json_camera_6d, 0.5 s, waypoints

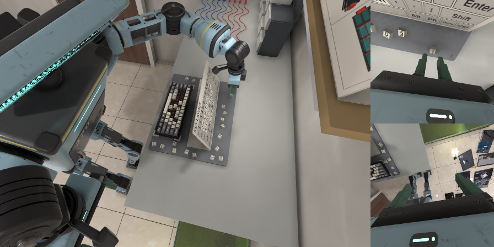R -182 192 394, 2 47 88, -24 86 -46, 110. L 231 -164 895, 15 50 85, 23 -86 46, 26. Base. Camera 770, -1 -47 -88
{"right": {"position": [-0.182, 0.192, 0.394], "rotation": [0.972, 0.200, -0.126, -0.236, 0.858, -0.456], "gripper": 0.110}, "left": {"position": [0.231, -0.164, 0.895], "rotation": [-0.960, -0.130, 0.249, 0.235, -0.857, 0.459], "gripper": 0.026}, "base": [0.000, 0.000, 0.000]}

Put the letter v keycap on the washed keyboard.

{"right": {"position": [-0.181, 0.192, 0.394], "rotation": [0.972, 0.200, -0.126, -0.236, 0.858, -0.456], "gripper": 0.110}, "left": {"position": [0.234, -0.149, 0.919], "rotation": [-0.956, -0.133, 0.262, 0.244, -0.857, 0.454], "gripper": 0.026}, "base": [0.000, 0.000, 0.000]}
